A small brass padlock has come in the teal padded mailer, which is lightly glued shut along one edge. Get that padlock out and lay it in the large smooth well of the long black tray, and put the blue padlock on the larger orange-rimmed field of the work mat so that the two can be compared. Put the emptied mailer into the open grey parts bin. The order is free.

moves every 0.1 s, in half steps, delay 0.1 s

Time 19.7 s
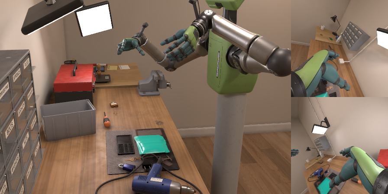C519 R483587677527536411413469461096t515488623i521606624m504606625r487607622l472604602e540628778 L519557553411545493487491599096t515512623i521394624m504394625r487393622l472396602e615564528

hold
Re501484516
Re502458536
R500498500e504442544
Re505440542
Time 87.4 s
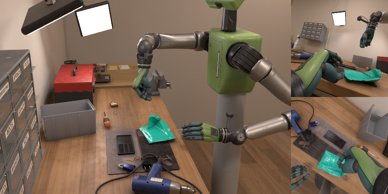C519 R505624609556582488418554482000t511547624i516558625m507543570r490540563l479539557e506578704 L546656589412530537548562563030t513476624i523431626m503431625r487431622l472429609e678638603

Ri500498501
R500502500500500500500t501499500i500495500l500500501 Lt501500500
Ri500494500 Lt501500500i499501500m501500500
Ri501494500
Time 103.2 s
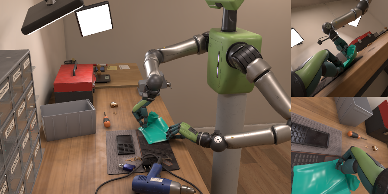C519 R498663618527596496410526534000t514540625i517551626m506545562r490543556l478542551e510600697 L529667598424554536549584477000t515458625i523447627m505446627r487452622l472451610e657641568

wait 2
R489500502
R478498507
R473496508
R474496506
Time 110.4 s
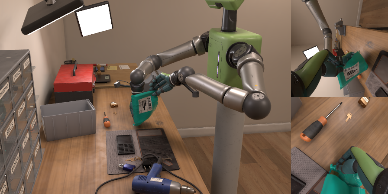C519 R489667639517579441479562576000t513541625i517551625m506545562r490543556l478542551e510614728 L511624624424563514489508401000t515458625i523447627m505446627r487453622l472451610e598604530

R501496506t502482499i498520501m500499509r500498508l501498505 L501496506496500502500
R502492511t502476500i498524501m500500508r500498509l501497507 L500498507496500502500
R502488514t502474500i498525500m500500504 L499498509494500501500
R504486515500498503500t500487500i499513499m500500502r500499503 L499498509494500501500
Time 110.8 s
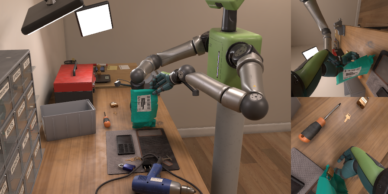C519 R489665641517579441479562576023t515520625i516573626m506544571r490541565l479539558e510614731 L511623625423563512489505401000t515458625i523447627m505446627r487453622l472451610e596605531

R503482519500492507500m500499503r500499501l500500502 L499498512493502503500
R502480526502486511500i500501500 L501500516491502503500
R501476530501480516500t500501500 L502500521488500504500
R502474533503476519500 L503502524485500504500
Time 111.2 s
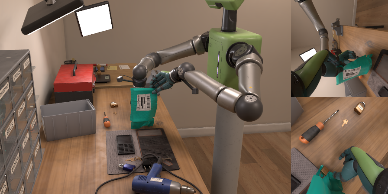C519 R490661646516580443467559574030t515516624i515578625m506543574r490540566l478539559e510611737 L511623628422562508488498401000t515458625i523447627m505446627r487453622l472451610e591607533

R500474534502474521500 L502502526483500503500e454510517
R499472533502474521500 L503502527482500505500
R502474533502474521500 L503502527482500505500
R502472533502474521500 L503504527483500503500
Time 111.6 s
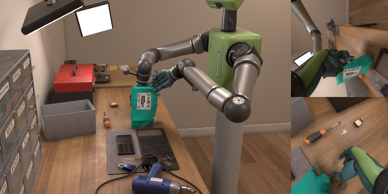C519 R490656653514583447447552567029t515516624i515578625m506543574r490540566l478539559e510607743 L511623633420560501488486402000t515458625i523447627m505446627r487453622l472451610e583609536

R500474534502474518500 L503504524486500502500
R500474534502474521500 L503502519488500504500
R500480524501482516500 L502500514491500503500
R500490510501492506500 L501498513491500503500
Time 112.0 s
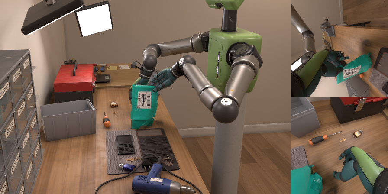C519 R490650660510586450427541555029t515516624i515578625m506543574r490540566l478539559e511602755 L512624638418558495489476404000t515458625i523447627m505446627r487453622l472451610e573613542

L499496512492500501500
R500500500500500500500 L500496510494500501500
L501498506496500502500
hold
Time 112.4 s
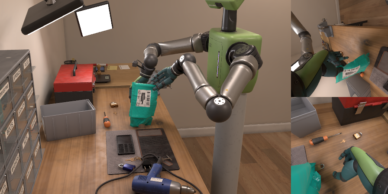C519 R490650661510586451426540554029t515516624i515578625m506543574r490540566l478539559e512602755 L512623640418556492489471405000t515458625i523447627m505446627r487453622l472451610e568613544

hold
hold
Le497482493
Le496462488
Le496454485
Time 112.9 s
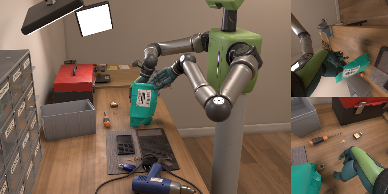C519 R490650661510586451427540555029t515516624i515578625m506543574r490540566l478539559e512602755 L512623640417556492489471405000t515458625i523447627m505446627r487453622l472451610e568609543

Le496454488
L500498500e496454488
L500486493501500498500e502456487
L498468482e511462484
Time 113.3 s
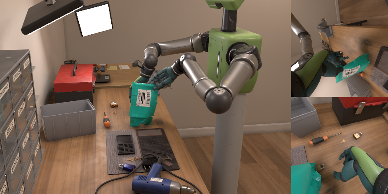C519 R490650661511586451427540555029t515516624i515578625m506543574r490540566l478539559e512602755 L512622640417556492489471405000t515458625i523447627m505446627r487453622l472451610e568599540

L490462476508500499500e530472477
L476464471521502498500
L466464464532500500500
L463462455535498502500
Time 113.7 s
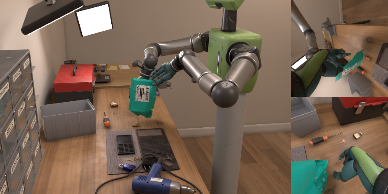C519 R490650661511586450427540555029t515516624i515578625m506543574r490540566l478539559e512602755 L509615634418558499488481403000t515458625i523447627m505446627r487453622l472451610e577595534

L463462452537496504500
L461462451539494503500
L462468454543492501500
L459476457544490499500
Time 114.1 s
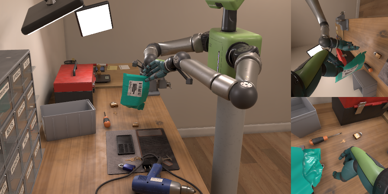C519 R490650661511586450427540555029t515516624i515578625m506543574r490540566l478539559e512602755 L500606625417555512492509401000t515458625i523447627m505446627r487453622l472451610e590594530

L456482462547488496500
L454484465549486495500
R500504497500496503500 L450488470553482493500
R499506492499490509500 L445492474555478492500
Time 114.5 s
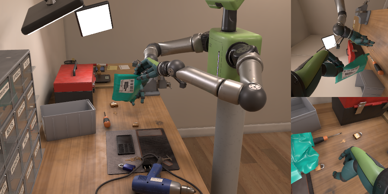C519 R490650661510586451426540554029t515516624i515578625m506543574r490540566l478539559e512602755 L491602617417551523502544410000t515458625i523447627m505446627r487453622l472451610e594598530

R499508487498488510500 L447496482553478491500e484512506
R500506490499488509500 L454498490546480493500e477480501
R500504490498490506500 L459498493541482494500e473462501
R499506492498490506500 L456498494545478492500e465468505
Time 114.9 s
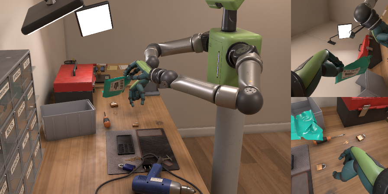C519 R490651658509586451420536548029t515516624i515578625m506543574r490540566l478539559e512602755 L481601614417548529517571432000t514458625i523447626m505446627r487453622l472451610e591598530

R498508489499488509500 L443498494554470489500t505467483
R499508487498486510500 L433500495562462485500
R499508487496484512500 L432502496563456480500
R499508487498484513500 L434502500562454477500e423510537
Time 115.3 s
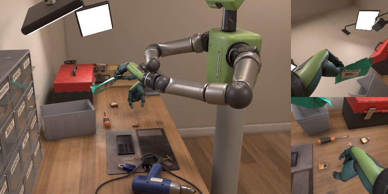C519 R489653656508586450413531539029t515516624i515578625m506543574r490540566l478539559e512604755 L467601613414543529538590476000t514458625i523447626m505446627r487453622l472451610e577596535

R498508486499486512500 L440502502562454475500e420516544
R498508486498486510500 L444502503559454471500e423522551
R498508486498486510500 L448504505559452468500e419518560
R499508487498486510500 L452504510553452469500e418510565
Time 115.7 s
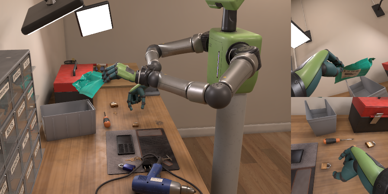C519 R489654653506586450407524529029t515516624i515578625m506543574r490540566l478539559e512604755 L455601612415549521553581526000t514457625i523447626m505446627r487453622l472451610e564598542

R500508486498486510500 L453504511549454468500
R499508487496484512500 L450502512547454467500
R498508486496484512500 L448502512546454469500
R499510487498486510500 L445502515541456470500
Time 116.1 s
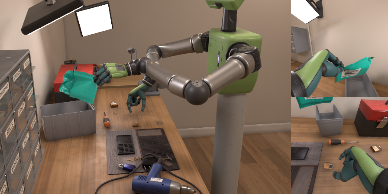C519 R489656650505586449403516518029t515516624i515578625m506543574r490540566l478539559e513606755 L445603614423562514552549570000t514457625i523448626m505445627r487453622l472451610e547600557

R499508487499486512500 L441504518536454469500e430478604
R498508486499486512500 L442506520532454471500e435466611
R498508486498486510500 L445506520527454472500e443456616
R499508487498486510500 L454510517520454475500e454452619
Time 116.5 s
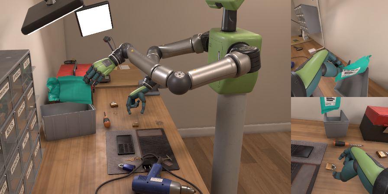C519 R488658646503586448400507506029t515516624i515578625m506543574r490540566l478539559e513607755 L432606618437577509528512595000t513457624i523448626m505445627r487452622l472451610e529593586

R498508489498486510500 L470510515515454479500e465452620
R498508489498488510500 L481518513511460481500e478454609
L487538505504480488500e491472562
R501500498499498502500 L492554497499494494500e498494520
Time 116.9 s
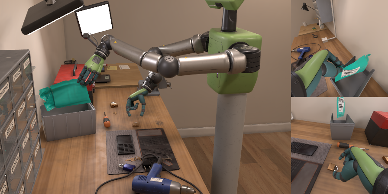C519 R488660644502585447400500497029t515516624i515578625m506543574r490540566l478539559e514608755 L426609621448585500501500600000t513457624i523448626m505445627r487452622l472451610e525586604

L496562495e501506498
L497552498e501506496
L500528497
hold
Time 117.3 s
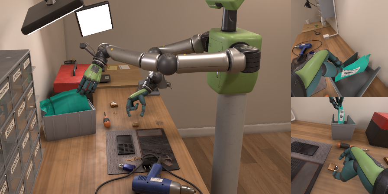C519 R488660644502585447400500496029t515516624i515578625m506543574r490540566l478539559e514608755 L425621621450586499499501600000t513457624i523448626m505445627r487452622l472451610e524585606

L500500500501500498500
hold
hold
hold
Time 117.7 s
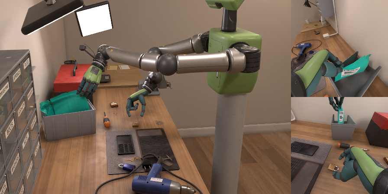C519 R488660644502585447400500496029t515516624i515578625m506543574r490540566l478539559e514608755 L425621621450587499499500600000t513457624i523448626m505445627r487452622l472451610e524586606

hold
R500516490 L498528499
R499532480t500501500i500498500 L497554498
R499536477t500505500i500495500 L497564498
